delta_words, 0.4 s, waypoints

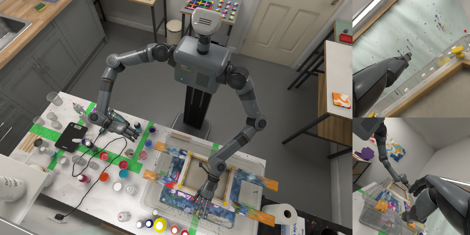R -238 999 398, 57 77 -26, 70 -63 -33, 55, tips 17 11 124, 27 82 125, 6 83 125, -16 82 121. L 151 1118 65, -18 88 -43, 34 47 82, 29, tips 59 -103 74, 33 -143 97, 6 -153 101, -22 -144 97. Base. Camera 1365, 1 89 46, 100 -1 0

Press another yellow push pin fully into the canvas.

R left 1t500499500i500500500m500500500 L left 58 down 5 away 17 ccw 22 close 1t499500500i500500500r500500499 B500500500
